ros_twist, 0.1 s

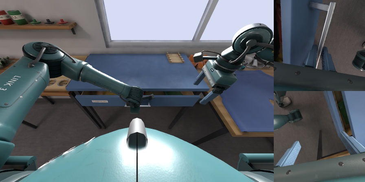R 366 -272 915, 1 9 -100, 98 -17 -1, 100. L 406 12 721, 32 1 -95, -95 0 -32, 13. Base. Head 0 49. Camera 107 0 1211, 66 0 -75, 0 -100 0

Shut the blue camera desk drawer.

right_twist: {linear: {x: 0.000, y: 0.000, z: 0.000}, angular: {x: 0.00, y: 0.00, z: 0.00}}
right_gripper: {position: 0.100}
left_twist: {linear: {x: 0.051, y: -0.001, z: 0.000}, angular: {x: 0.03, y: -0.10, z: 0.00}}
left_gripper: {position: 0.000}
cmd_vel: {linear: {x: 0.000, y: 0.000}, angular: {z: 0.00}}
head: {pan: 0.00, tilt: 0.00}
